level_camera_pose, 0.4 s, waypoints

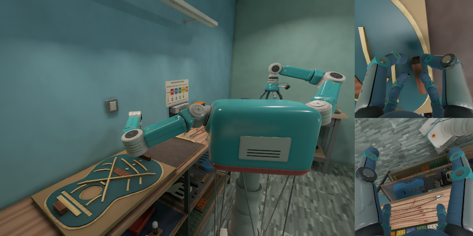R 610 210 1063, 0 100 0, -99 0 14, 126, tips 0 -73 123, 72 0 123, 0 72 123, -72 0 123. L -251 471 917, 0 100 -1, 0 1 100, 33, tips 0 24 123, 23 0 123, 0 -23 123, -24 0 123. Base. Camera 556, 0 28 96, 100 2 0
R652553516500600500401500514126t500500500i500500500m500500500r500500500 L437618479500600499500501600033t500500500i500500500m500500500r500500500 B500500500

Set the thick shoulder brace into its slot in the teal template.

L457618510500600499493501600033
